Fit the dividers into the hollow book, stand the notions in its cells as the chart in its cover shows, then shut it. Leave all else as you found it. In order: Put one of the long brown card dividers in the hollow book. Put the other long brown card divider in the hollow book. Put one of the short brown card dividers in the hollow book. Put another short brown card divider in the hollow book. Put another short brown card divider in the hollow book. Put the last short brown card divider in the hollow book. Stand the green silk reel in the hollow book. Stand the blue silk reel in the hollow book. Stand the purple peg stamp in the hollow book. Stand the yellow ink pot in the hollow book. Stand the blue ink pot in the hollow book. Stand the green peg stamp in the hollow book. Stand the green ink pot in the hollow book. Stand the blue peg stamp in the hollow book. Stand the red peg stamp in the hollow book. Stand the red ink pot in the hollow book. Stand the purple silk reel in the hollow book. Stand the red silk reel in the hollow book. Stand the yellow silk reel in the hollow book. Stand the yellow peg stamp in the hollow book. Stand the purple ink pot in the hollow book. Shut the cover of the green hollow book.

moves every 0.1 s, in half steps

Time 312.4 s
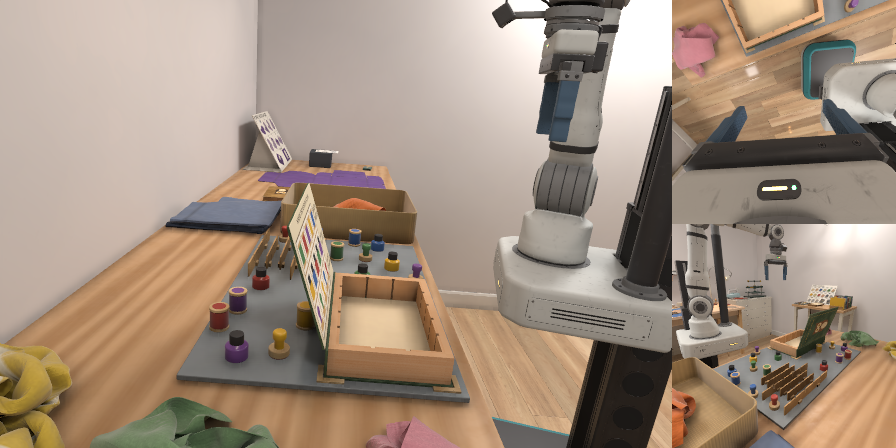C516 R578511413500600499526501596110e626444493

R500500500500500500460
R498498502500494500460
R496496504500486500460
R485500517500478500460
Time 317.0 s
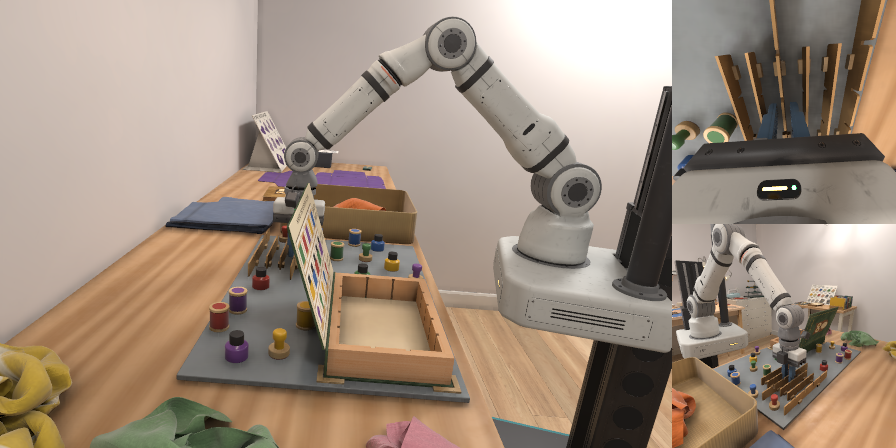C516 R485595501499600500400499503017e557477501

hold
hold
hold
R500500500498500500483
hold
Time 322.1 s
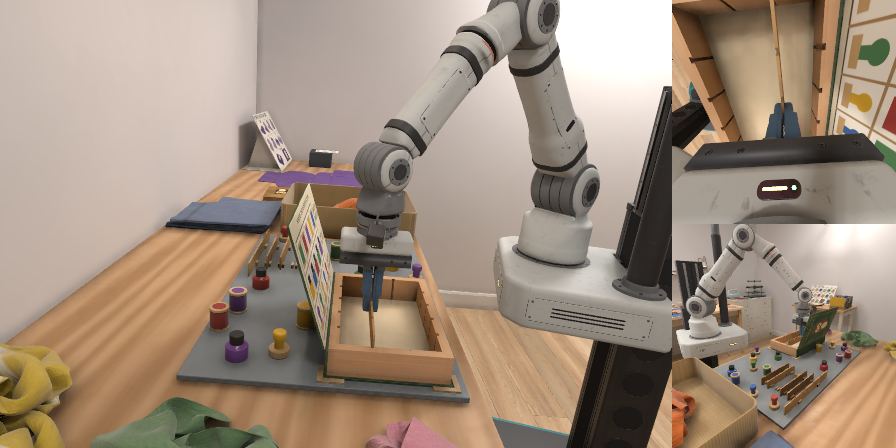C516 R522586422500600499400500503002e579467464

hold
R500500500
hold
R500508500
R500514500
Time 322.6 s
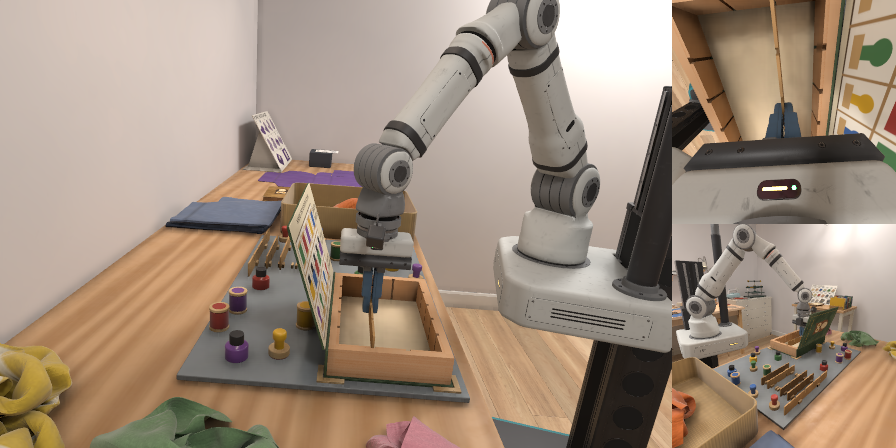C516 R522587422500600499400500503002e579467464

R500522500
R500526500
R500526502
R500520502
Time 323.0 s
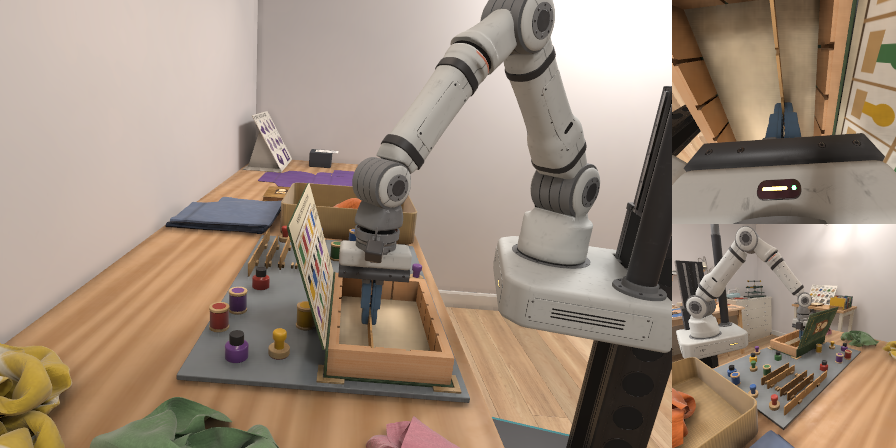C516 R522593422500600499400500503002e577469462

R500514500
R500510500
R500506500
hold
hold
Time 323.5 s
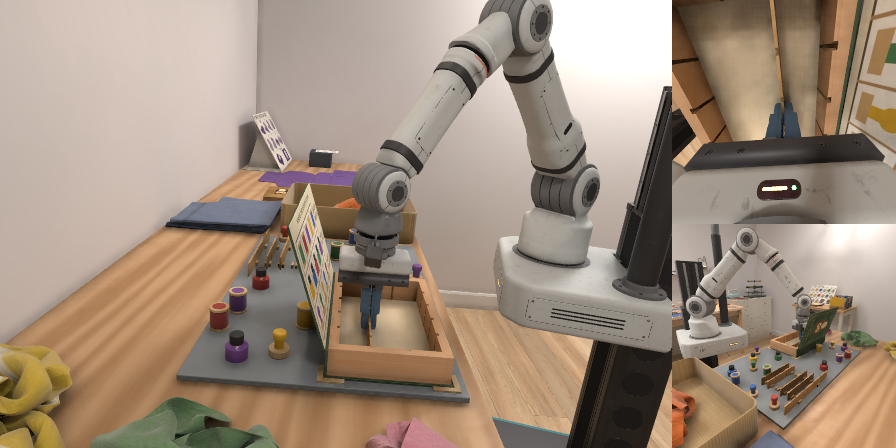C516 R522594422499600499400499503002e576470462

R500502500500500500515
hold
hold
hold
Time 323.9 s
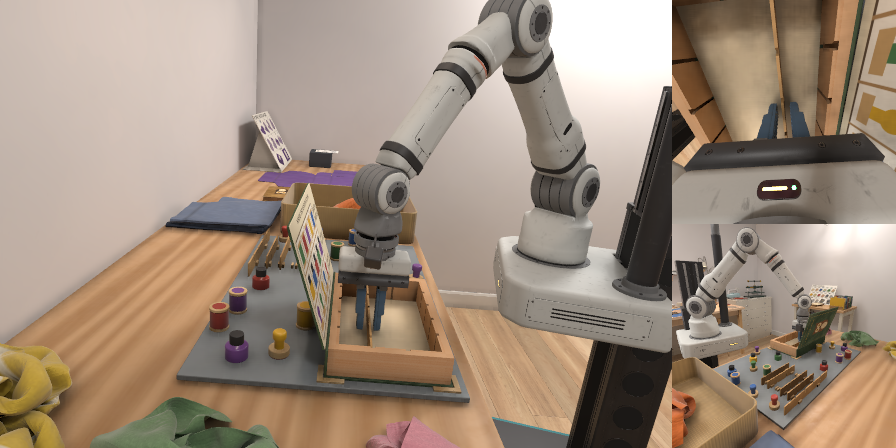C516 R522595422500600499400500503017e576470462

R500486500
R500464500
R500448502
R500442506
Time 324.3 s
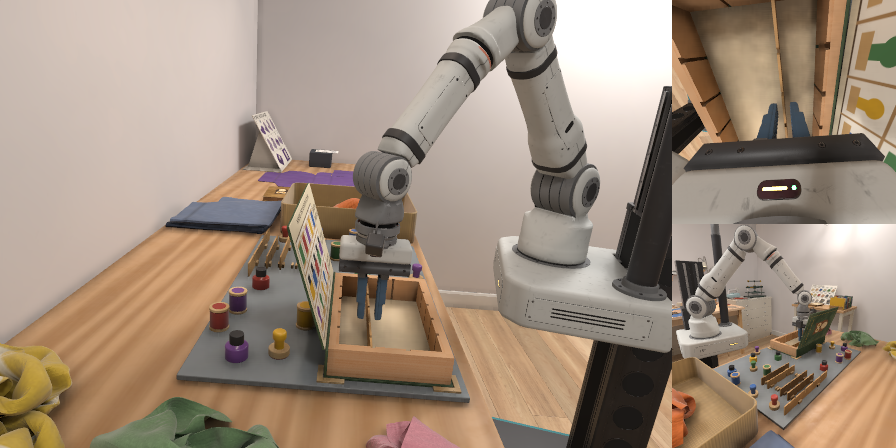C516 R522588422499600499400499503017e579467464

R501452526498500500500
R503466560496502500500
R503482588494504500500
R499492604494504500500
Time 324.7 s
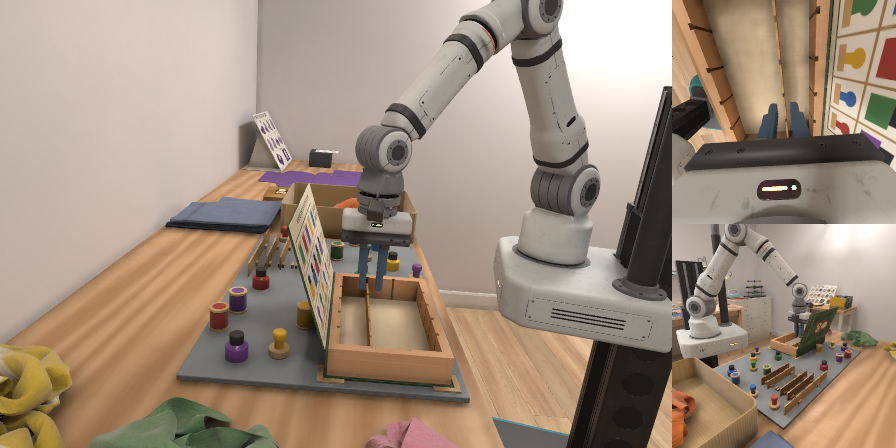C516 R522580434499600496400499505017e583461472

R494498608494502500500
R488498609496502500500
R476498605496502500500
R463498602
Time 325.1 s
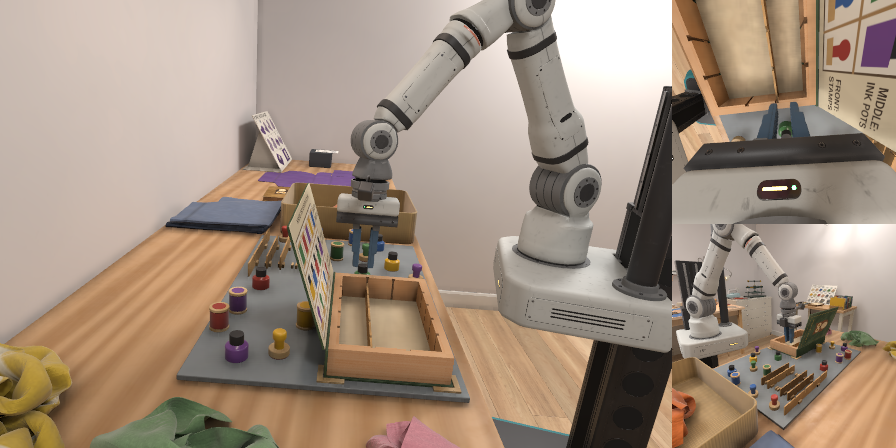C516 R519580457499600492400499507017e583458484

R449498597
R437498587
R424500580504500500500
R416504573504498500500
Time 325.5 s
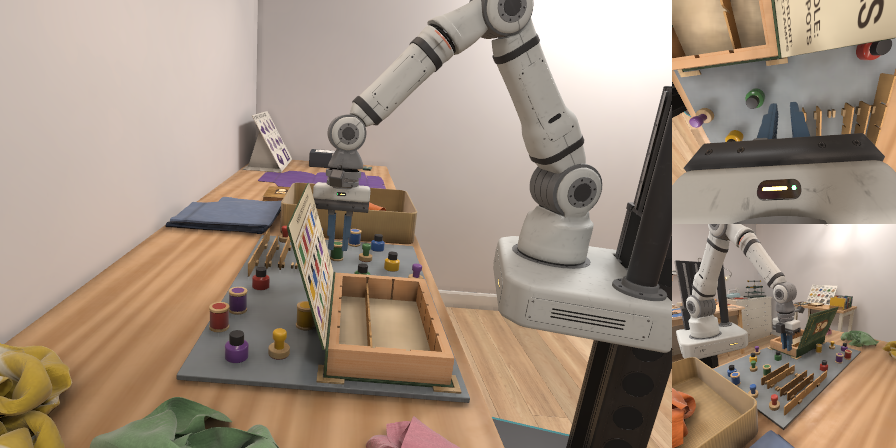C516 R505580476499600492400499507017e576461492

R409506565504498500500
R405506559506498500500
R403506555506498500500
R403508555
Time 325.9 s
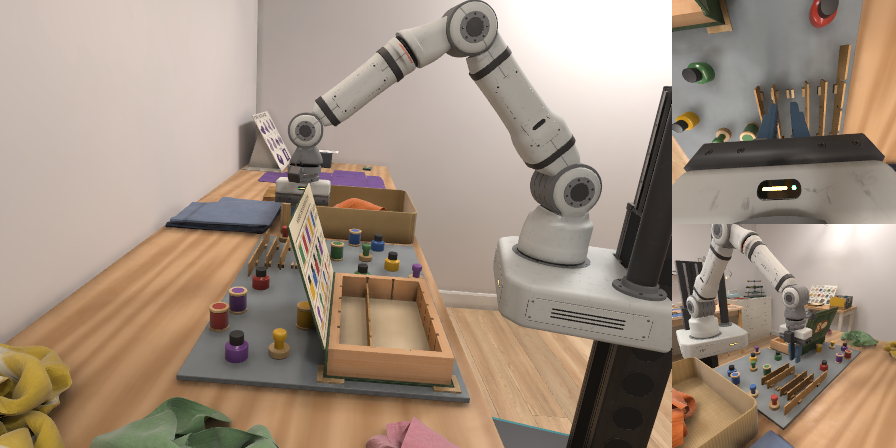C516 R485581489500600495400500505017e563471497

R407508555504498502500
R411508553504498502500
R426510544504498502500
R450516533504498502500
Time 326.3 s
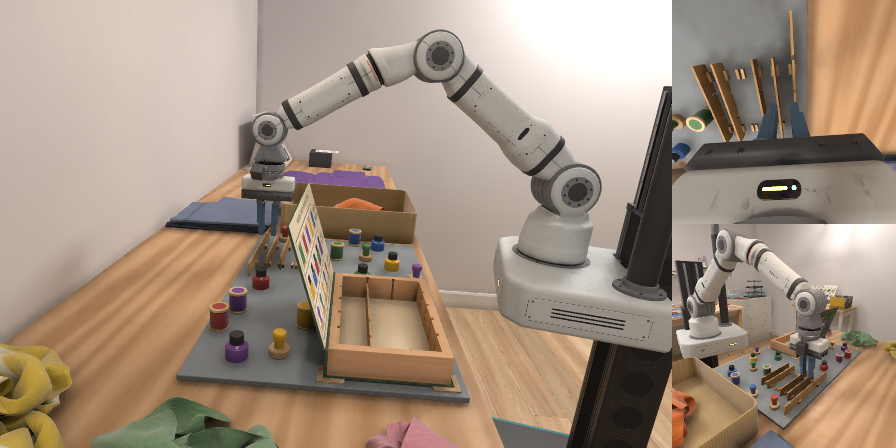C516 R467583500500600498400500503017e551484501

R473512517
R490504507502500500500
hold
hold
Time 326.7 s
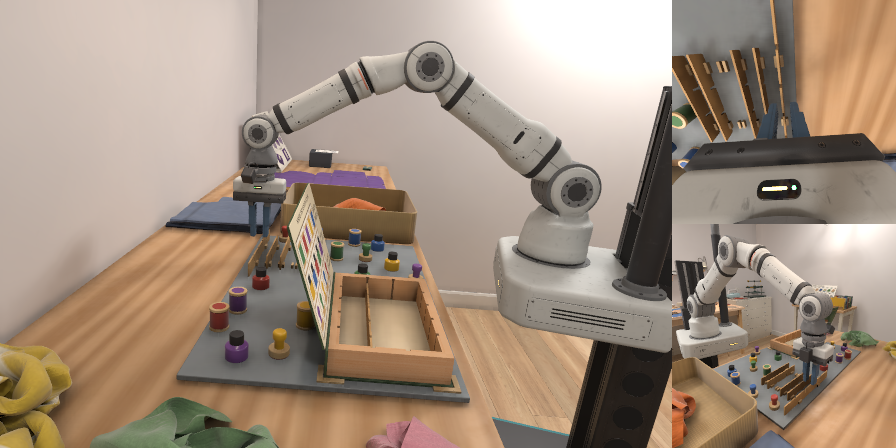C516 R463585503500600499400500503017e548488502

hold
hold
R502512496
R504524494
R504538494
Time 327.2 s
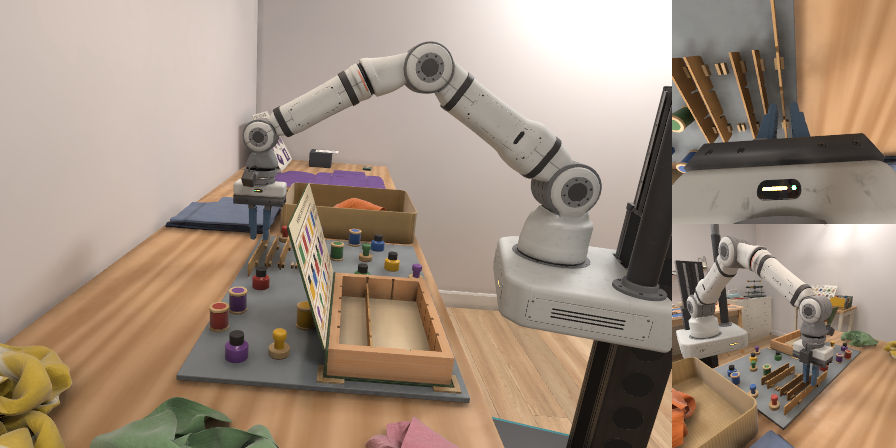C516 R463587502500600499400500503017e548488502

R502542498
R500536500
R500524500
hold
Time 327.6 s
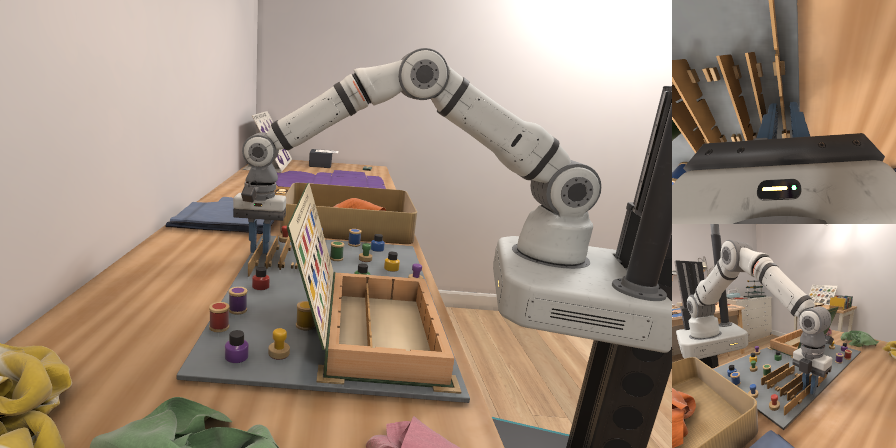C516 R463594502500600499400500503017e546492502

R502504500
hold
hold
R500498500500500502483
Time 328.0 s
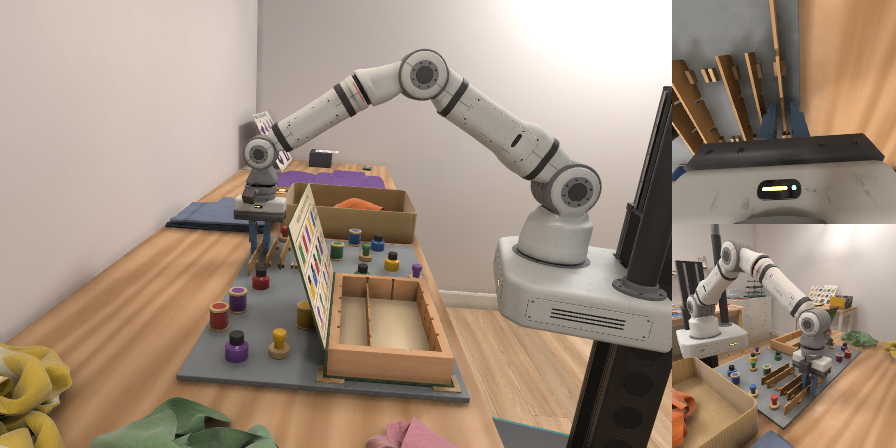C516 R464595502500600499400500503017e546492502

hold
hold
hold
hold
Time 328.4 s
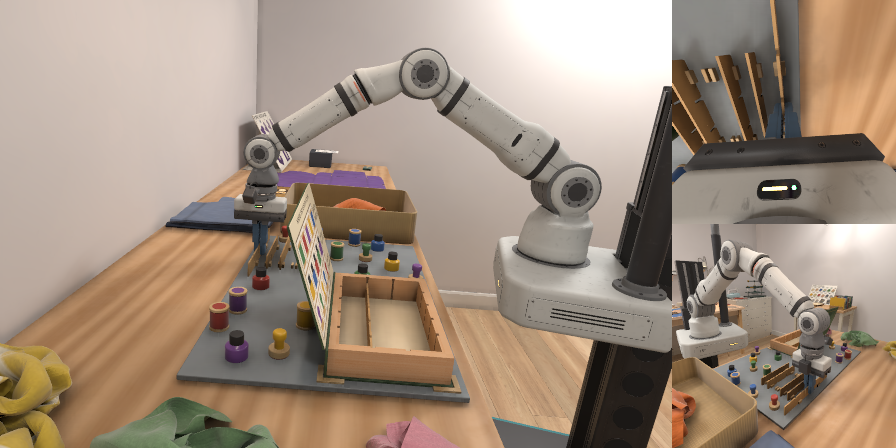C516 R464595502499600499400499503002e546491502

hold
R500496500
R500478500
R500458500
R502446500
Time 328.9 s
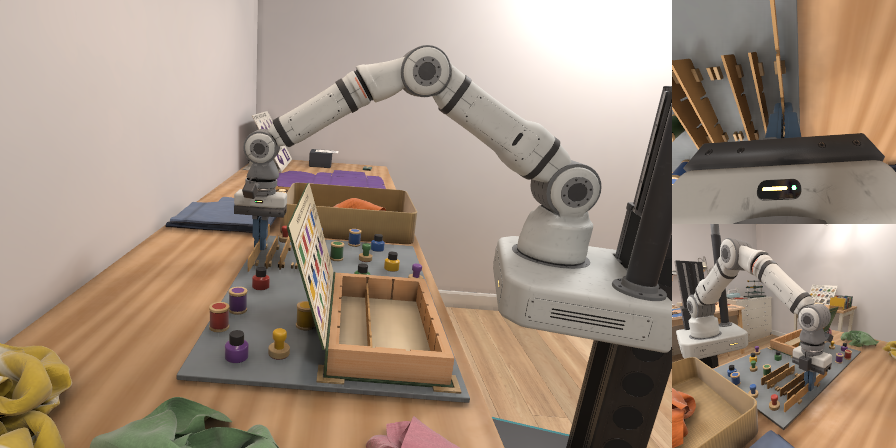C516 R463591502499600499400499503002e547489502

R508446500
R536458498
R564470497
R588478497500498498500
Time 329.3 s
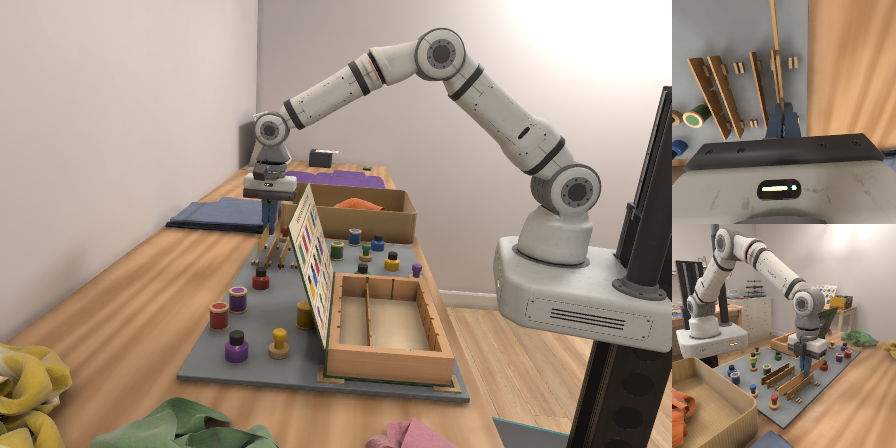C516 R471582501498600499400498503002e554480502

R600484501
R606488502
R606488500500498500500
R601488483
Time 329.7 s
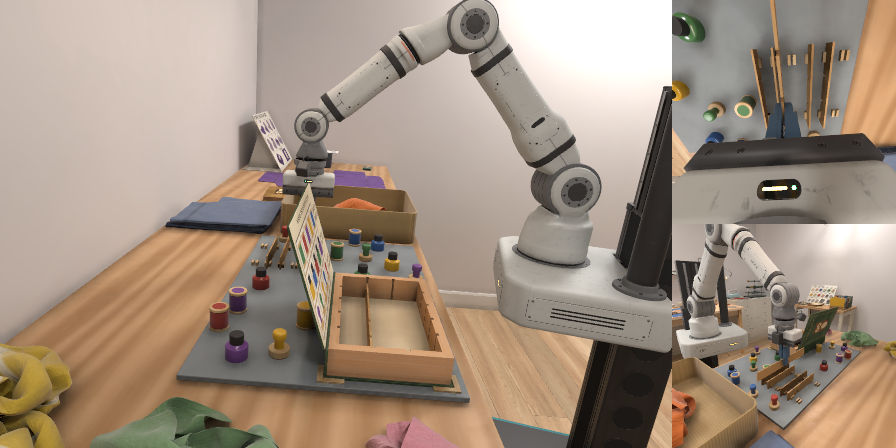C516 R492579502499600499400499502002e569466502

R594490461500498498500
R581492436
R566494420
R553498409
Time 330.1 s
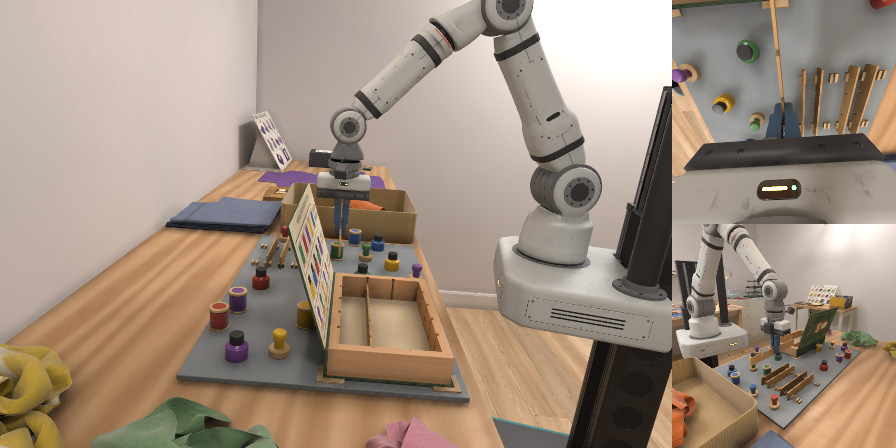C516 R510577490499600500400499501002e581457496

R547498405
R541500404
R537500402
R535502400500502500500
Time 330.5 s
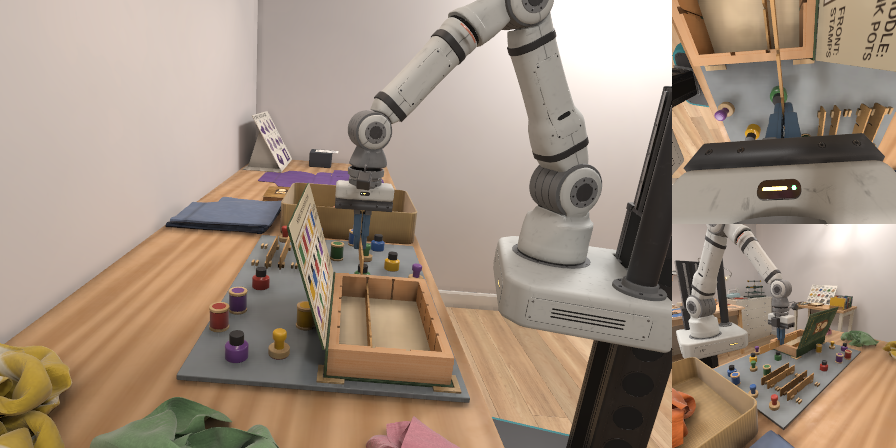C516 R520577469499600500400499501002e586456488

R531502400
R531502400
R529502400
R529504398
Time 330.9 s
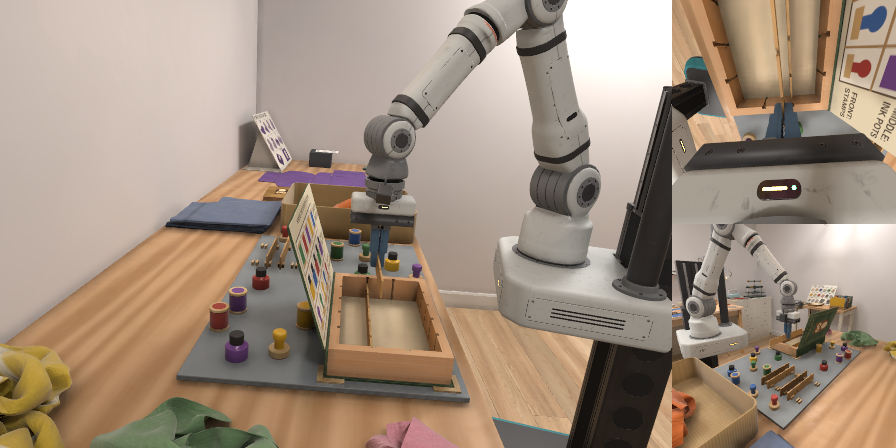C516 R527578447499600500400499502002e588456479

R529508400
R527510404498502500500
R524512415
R515514435
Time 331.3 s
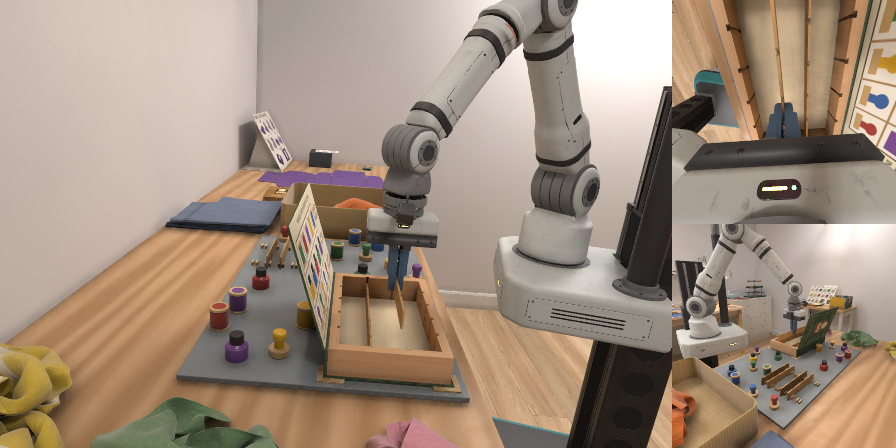C516 R533580427499600499400499503002e589459469

R510518461
R503510482
hold
hold
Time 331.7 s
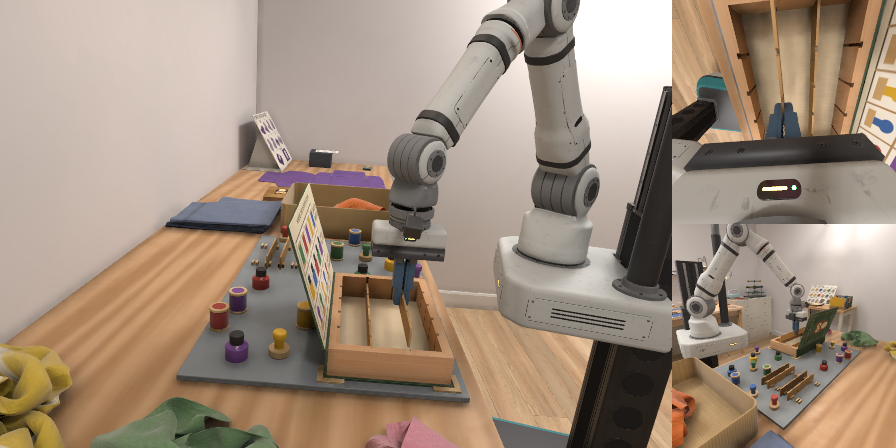C516 R534582421499600499400499503002e588461466

R500500502
hold
R502502502
R502504502
R500504500
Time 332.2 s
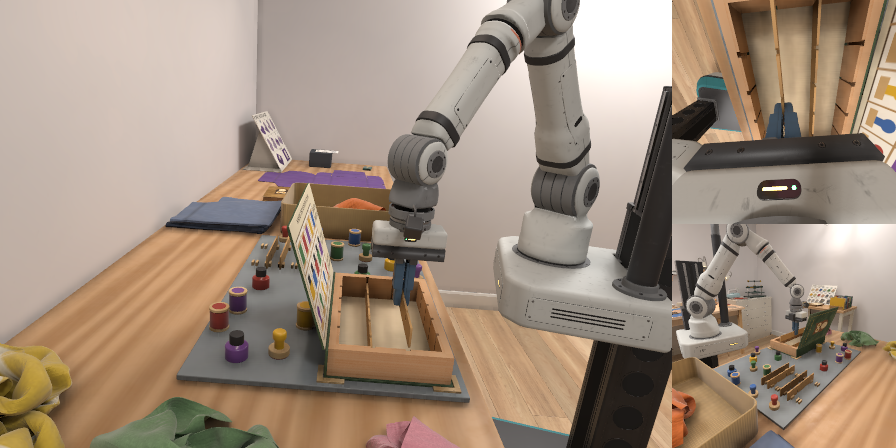C516 R534583422499600499400499503002e588461466

hold
hold
hold
R500504500
R500510500
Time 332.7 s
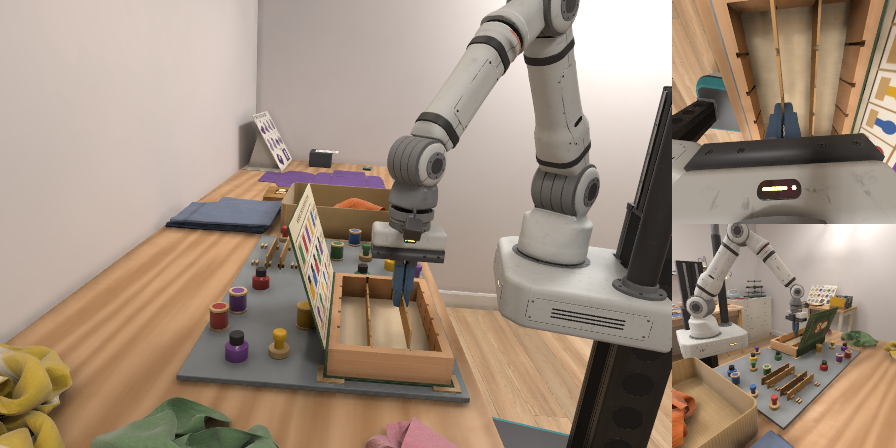C516 R534583421499600499400499503002e587461465

R500516500
R500516500
R500510500
hold
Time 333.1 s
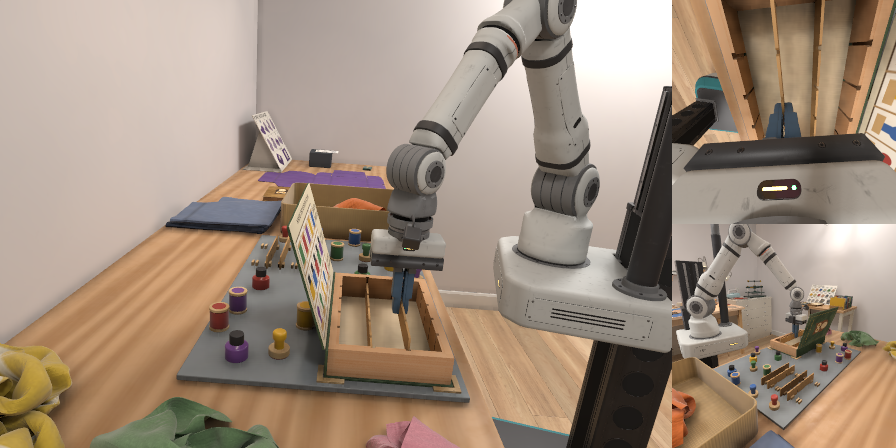C516 R534586421499600499400499503002e586462464

hold
R500508500
R500516500
R500522500
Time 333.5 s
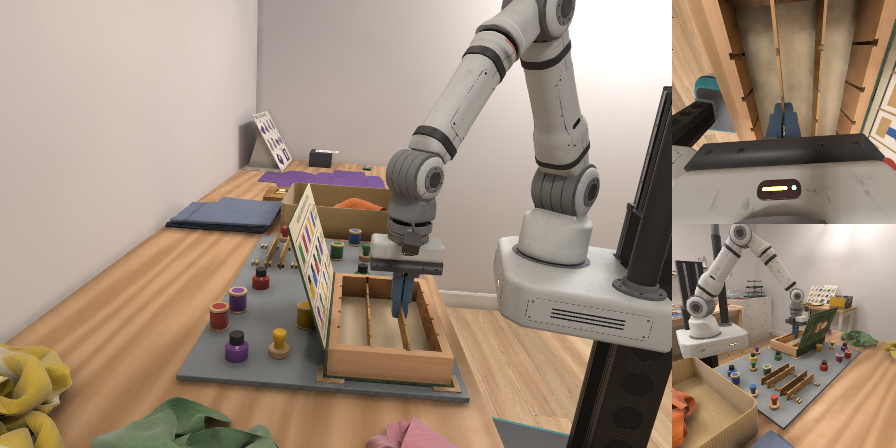C516 R534589421499600499400500503002e585463464

R500524500
R500524502
R500522500
R500516500
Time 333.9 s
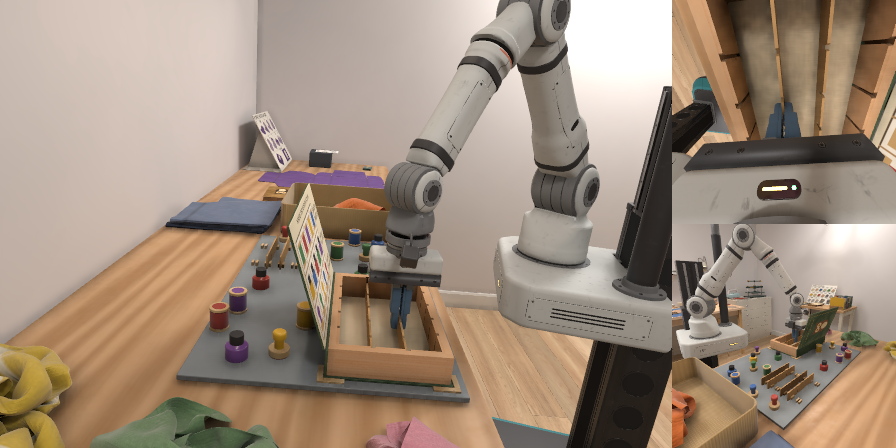C516 R534594422499600499400499503002e583465462

R500510500
hold
hold
R500504500500500500515
hold
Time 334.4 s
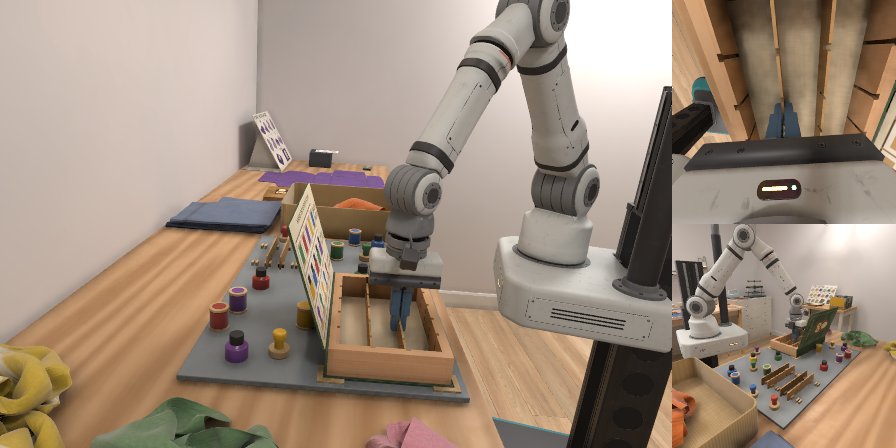C516 R534594422499600499400499503003e582466461

hold
hold
hold
hold
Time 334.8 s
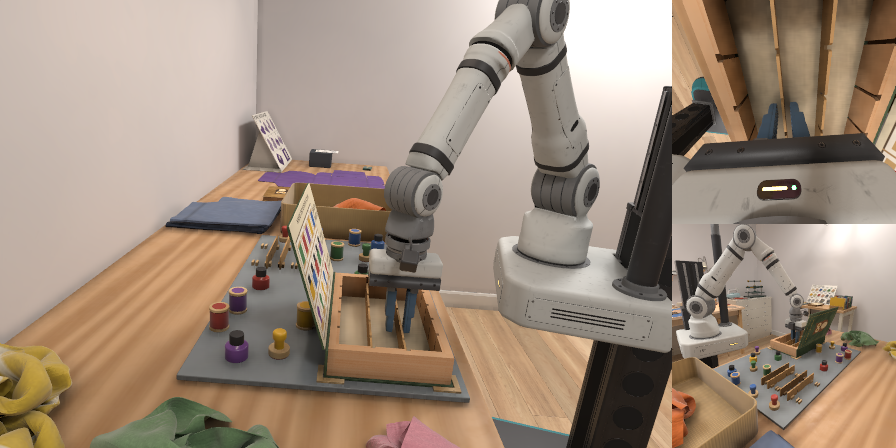C516 R534595422499600499400499503017e582466461

R500486500
R500464500
R500448502
R498444506
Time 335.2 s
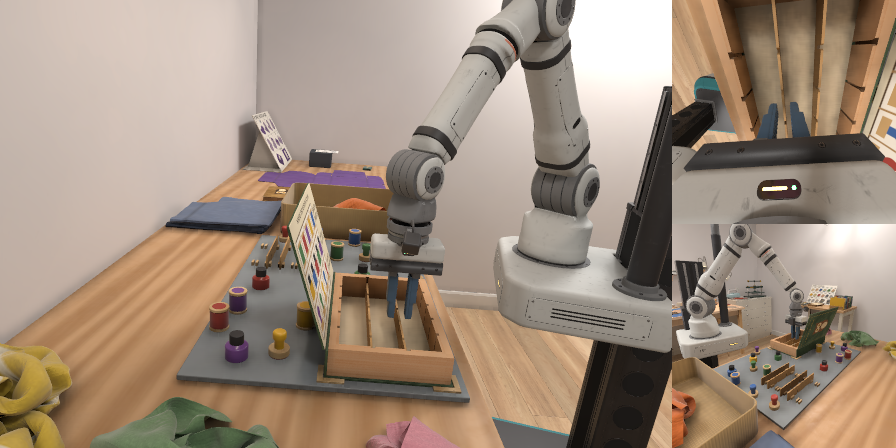C516 R534587422499600499400499503017e585463464

R489452529
R477466559
R466482586
R463492600
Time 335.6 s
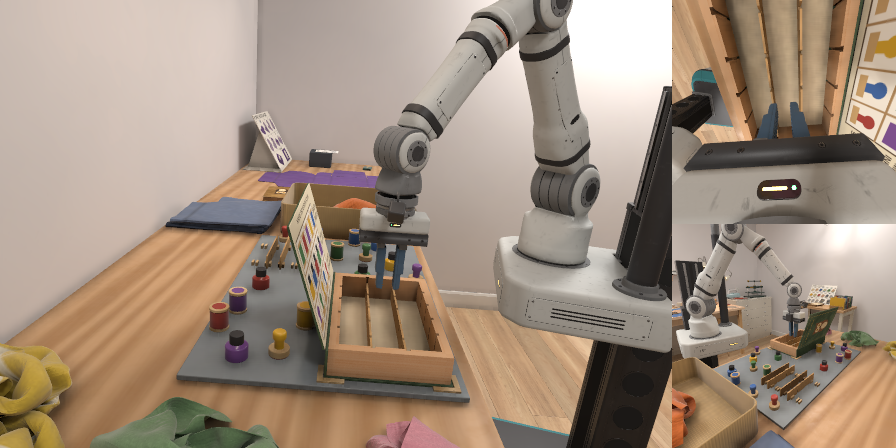C516 R528580436499600499400499503017e587459472

R461496604
R461498604
R459502604
R457502604
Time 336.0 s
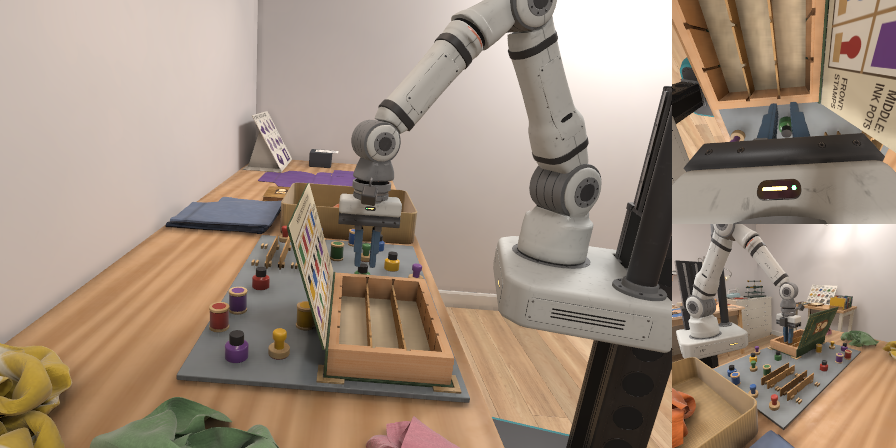C516 R520580458499600499400499503017e584458482

R455504604
R455504602
R453504601
R453504601
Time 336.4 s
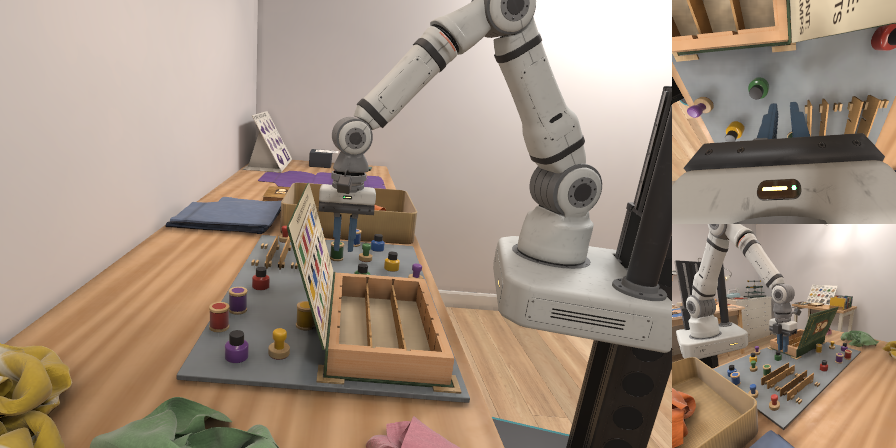C516 R509581480499600499400499503017e579459491

R453506599
R453508595
R462512578
R475514555
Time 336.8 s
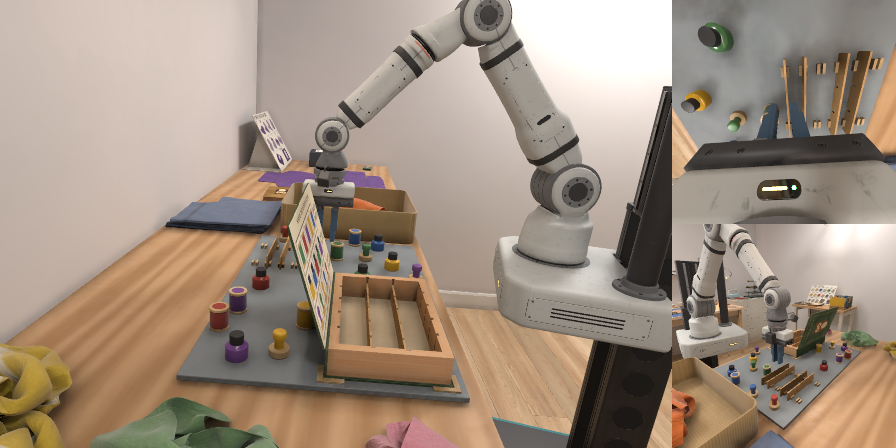C516 R500583499499600499400499503017e572463500

R487512529
R495506510
hold
hold
hold
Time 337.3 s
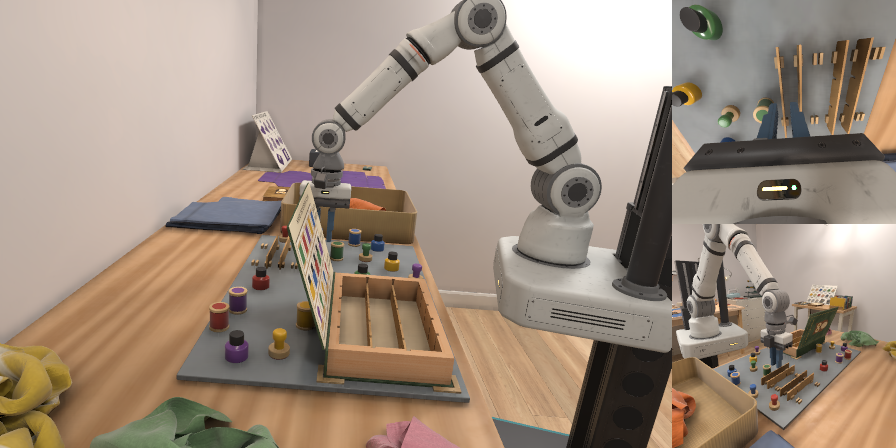C516 R499585501499600499400499503017e570465502

R502500498500500500495
R504500496
R502498496498502500500
R500502498
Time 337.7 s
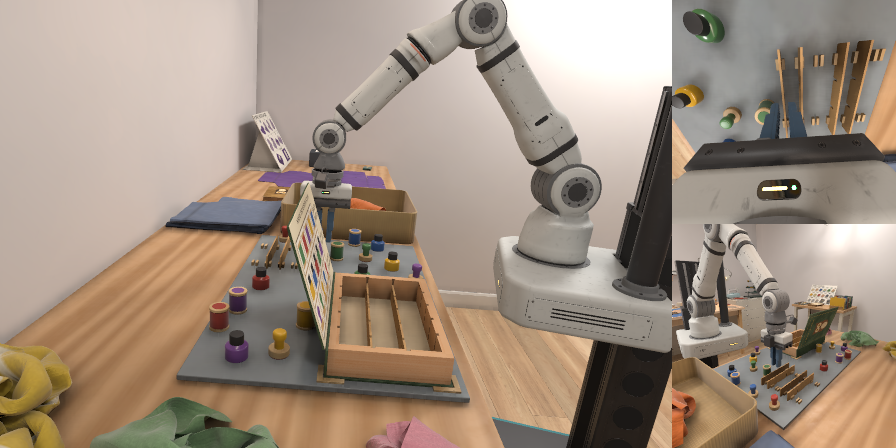C516 R499584501499600499400499504012e570464501

R500518502500500500500
R502534500
R500536500
R500530500
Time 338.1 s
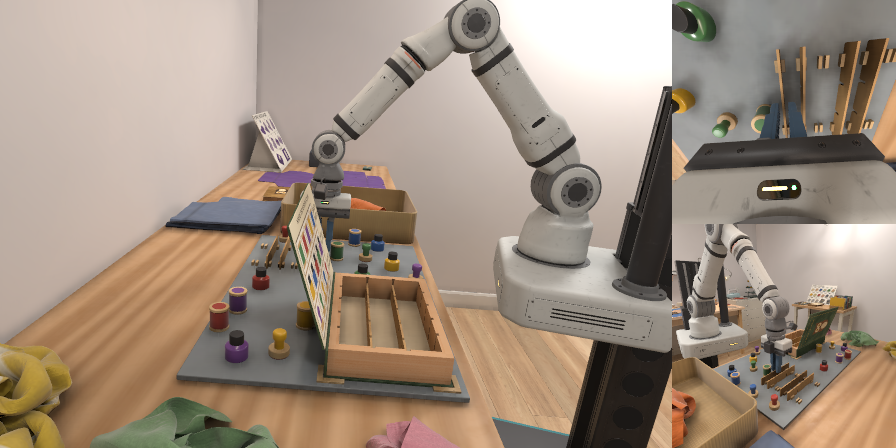C516 R499591501499600499400499503012e567467501

R500520500
R502510500
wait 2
R500500500
hold
R500500500500500500488
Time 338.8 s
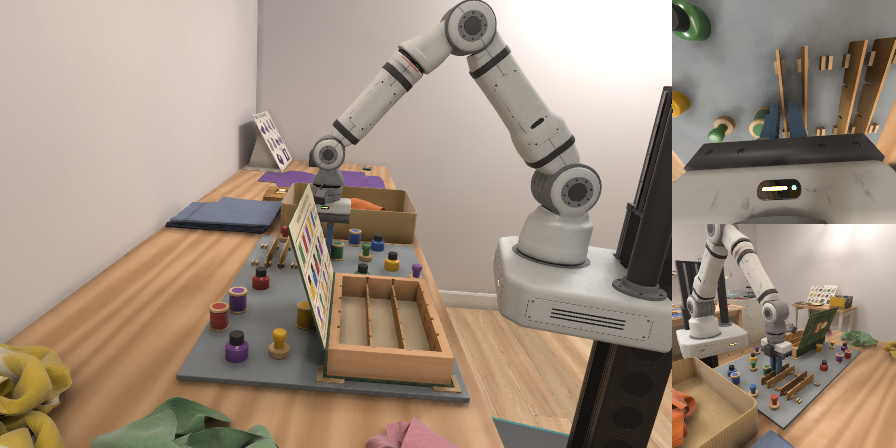C516 R500593501499600499400499503012e566468501

hold
hold
hold
R500496500
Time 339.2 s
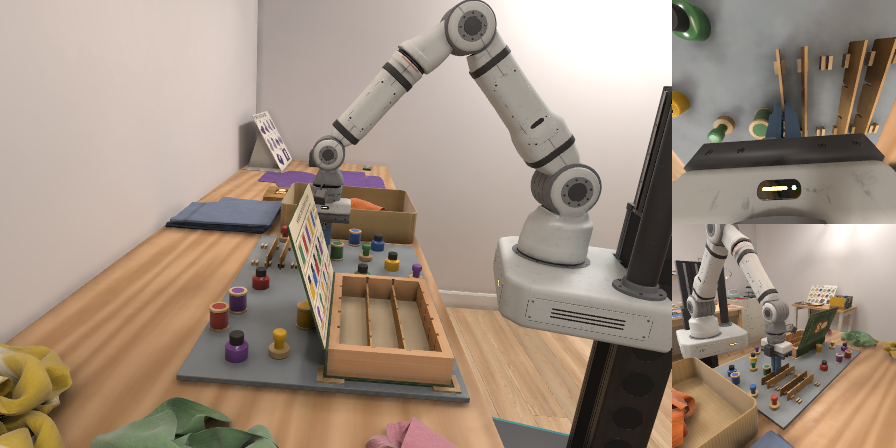C516 R500593501499600499400499503002e566468501

R500476500
R500454500
R500446500500504500500
R502454498500508500500
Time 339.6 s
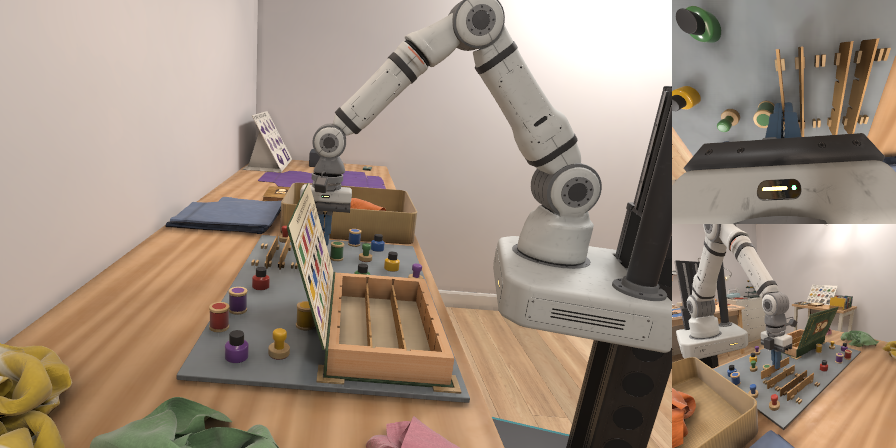C516 R500585501499600499400499504002e570465501

R510466491500520500500
R519474481500530500500
R530480468500536500500
R542484456500538498500
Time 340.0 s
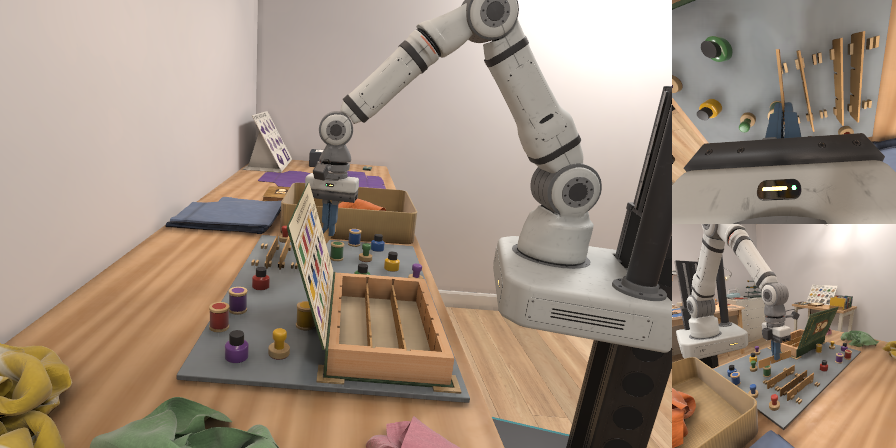C516 R503579497499600499403499524002e576461500

R549484447500540498500
R553486441500540498500
R553488437500540500500
R551488435500540500500
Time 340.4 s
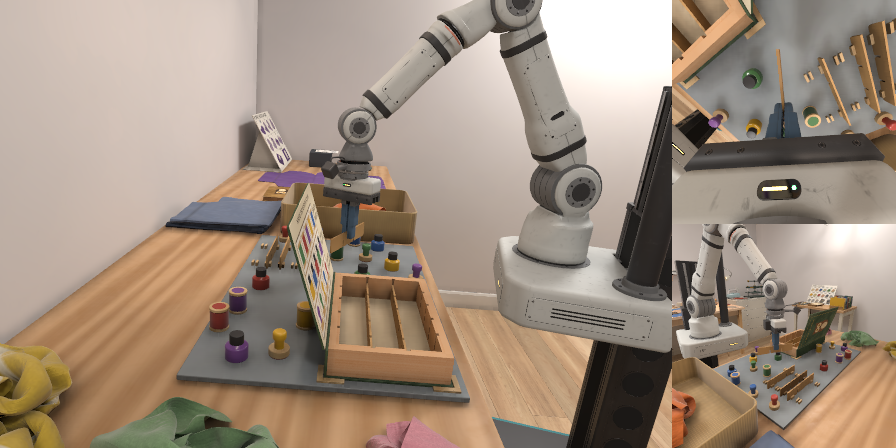C516 R514577485499600499414499551002e584456495

R546488431500540500500
R542490426498538498500
R534494418498538498500
R525496411500540500500
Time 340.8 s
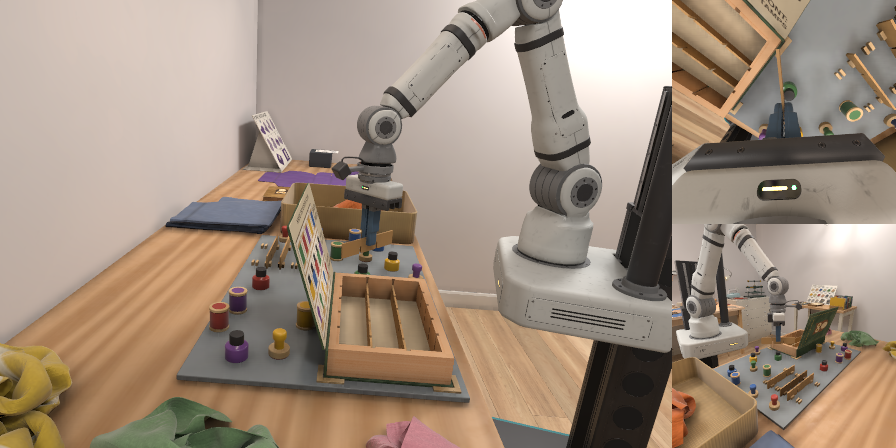C516 R524574469499600499432500574002e590453489

R517500401500540500500
R512502393498538500500
R506504392498536500500
R502504390500536500500
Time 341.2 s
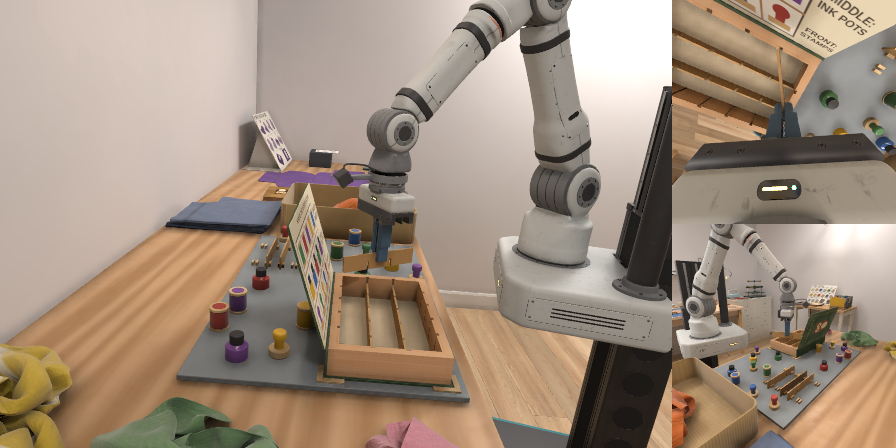C516 R527575446499600499456500590002e590455480

R498506388500534500500
R498506386498530500500
R500508388498528500500
R500510390498528500500
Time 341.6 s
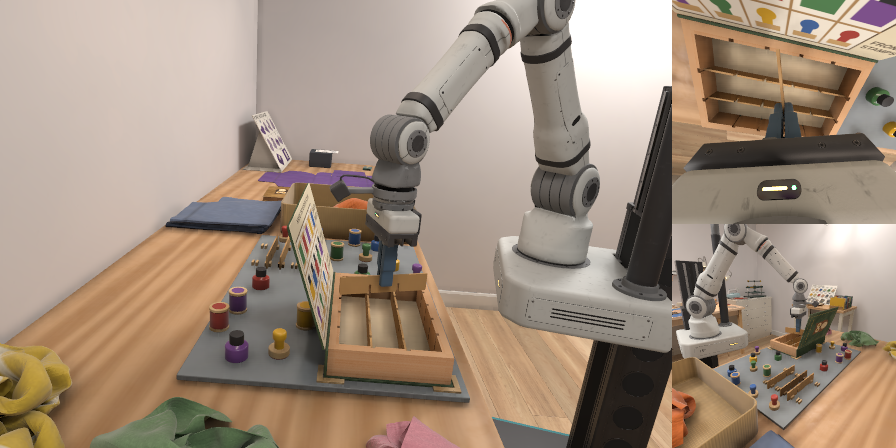C516 R527576422499600500478500597002e587461467

R499514398498530500500
R499516414500532500500
R501516448500526500500
R501512478498518500500
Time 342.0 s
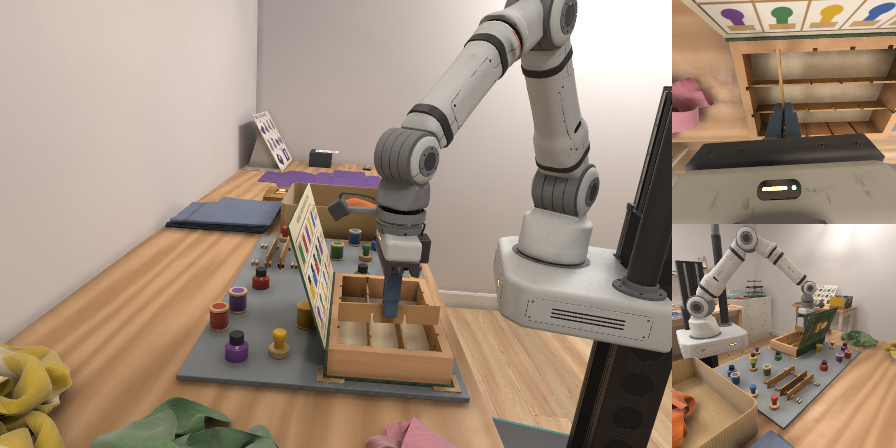C516 R528579404499600500499500600002e584468457

R498506496
R498502500
hold
hold
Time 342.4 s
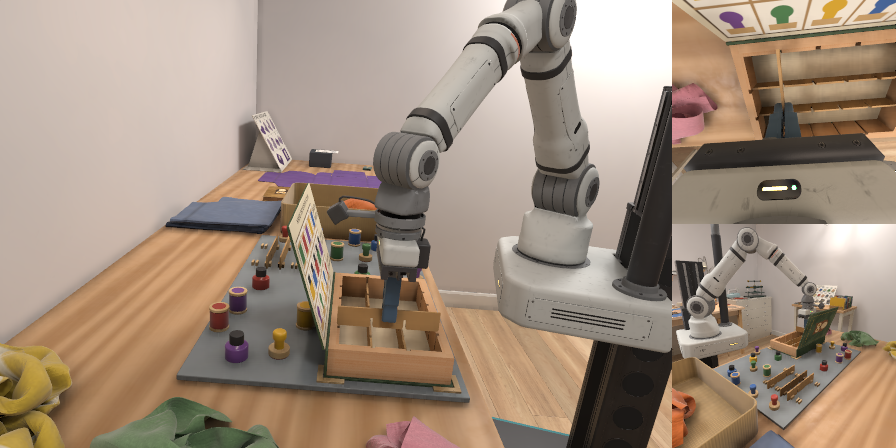C516 R527580403499600499503501600002e583468456

R502502502
R502506500
R502508500
R500510500
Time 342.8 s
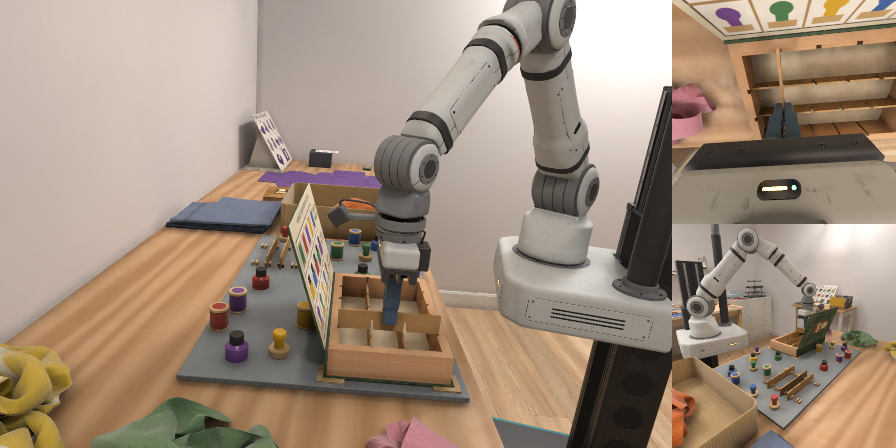C516 R528582404499600499503501600002e583468456

R500514500
R500514500
R500510500
hold
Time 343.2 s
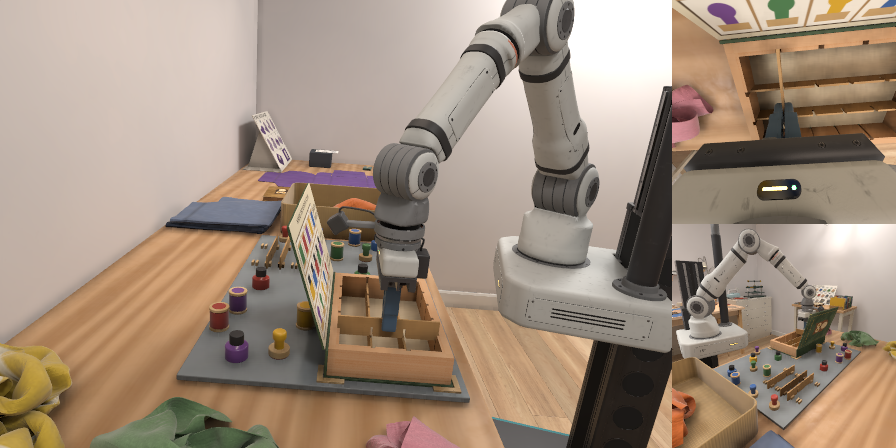C516 R527584403499600499503501600002e582469455

hold
hold
R500506500
R500516500
R500524500
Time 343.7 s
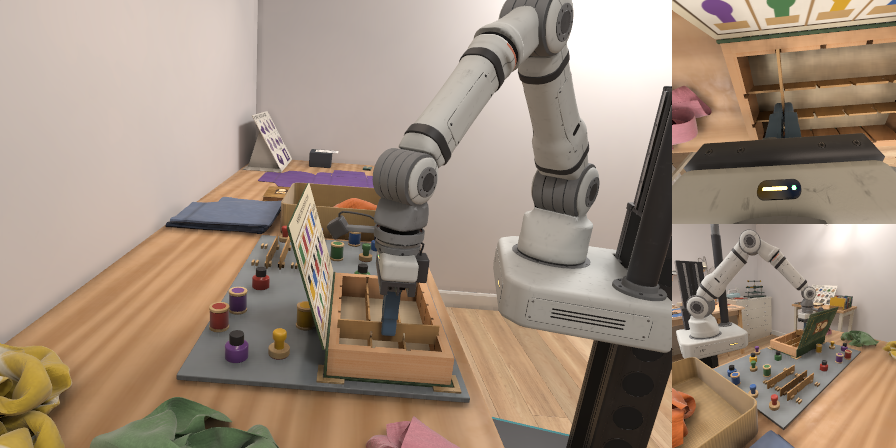C516 R527586403499600499503501600002e582470455

R500526500
R500524500
R500520500
R500516500
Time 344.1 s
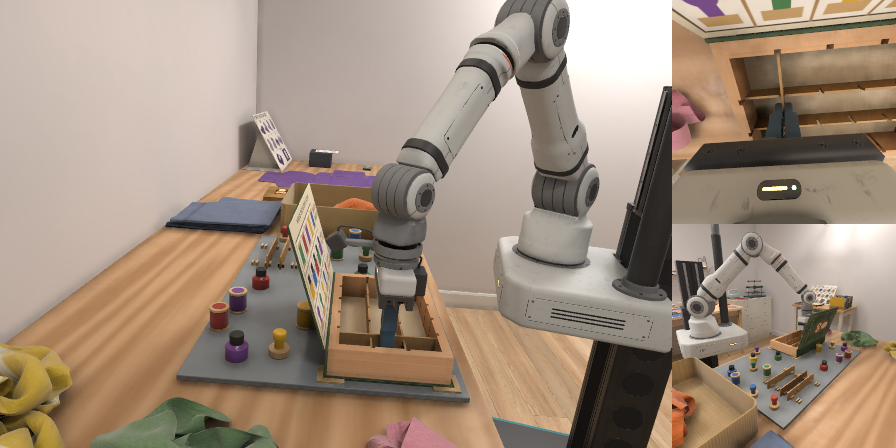C516 R527591403499600499503501600002e580472453

R500510502
R500504502
hold
hold
R502502500502502498515
